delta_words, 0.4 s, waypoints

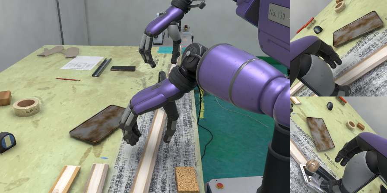R 77 415 1284, 8 100 1, -98 8 -16, 72, tips 26 33 218, 37 131 220, 7 131 219, -22 132 212, -48 136 191. L 16 564 884, 0 100 0, 98 1 -21, 84, tips 26 -27 217, 36 -137 219, 7 -137 219, -22 -138 213, -48 -141 191. Camera 636, -1 42 91, 100 1 0

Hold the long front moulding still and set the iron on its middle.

R right 13 up 39 near 4 tipaway 0 close 1t500500500m500500500r500499500l500500500 L right 19 up 50 near 3 tipaway 0 open 1t500501500i500500500m500500500r500500500l500500500
